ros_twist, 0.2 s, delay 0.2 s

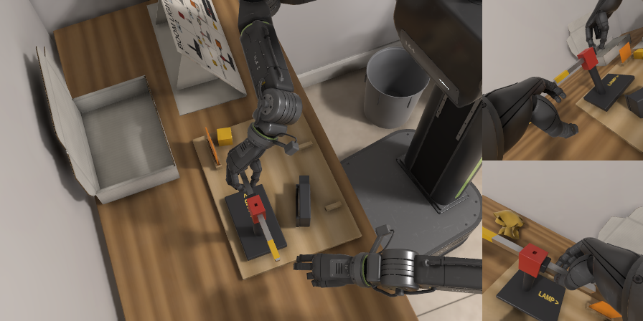R 580 0 181, 10 31 -94, 98 -18 4, 10, tips 10 27 104, 19 49 105, 5 50 105, -9 36 47, -18 35 43. L 542 214 149, 15 -36 -92, -84 45 -31, 52, tips 13 -7 104, 20 -71 105, 5 -72 105, -9 -34 55, -18 -33 50. Base. Camera 769 477 1289, -17 -43 -89, -87 49 -7

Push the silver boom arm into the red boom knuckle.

right_twist: {linear: {x: 0.000, y: 0.000, z: 0.000}, angular: {x: 0.00, y: 0.00, z: 0.00}}
right_gripper: {position: 0.019}
right_thumb: {thumb_x: 0.002, thumb_y: -0.017, thumb_z: 0.000}
right_index: {index_x: 0.000, index_y: 0.019, index_z: 0.000}
right_middle: {middle_x: 0.000, middle_y: 0.018, middle_z: 0.000}
right_ring: {ring_x: 0.001, ring_y: -0.006, ring_z: 0.006}
right_little: {little_x: 0.001, little_y: -0.005, little_z: 0.008}
left_twist: {linear: {x: 0.000, y: 0.000, z: 0.000}, angular: {x: 0.00, y: 0.00, z: 0.00}}
left_gripper: {position: 0.052}
left_thumb: {thumb_x: 0.000, thumb_y: 0.000, thumb_z: 0.000}
left_index: {index_x: 0.000, index_y: 0.000, index_z: 0.000}
left_middle: {middle_x: 0.000, middle_y: 0.000, middle_z: 0.000}
left_ring: {ring_x: 0.000, ring_y: 0.000, ring_z: 0.000}
left_little: {little_x: 0.000, little_y: 0.000, little_z: 0.000}
cmd_vel: {linear: {x: 0.000, y: 0.000}, angular: {z: 0.00}}
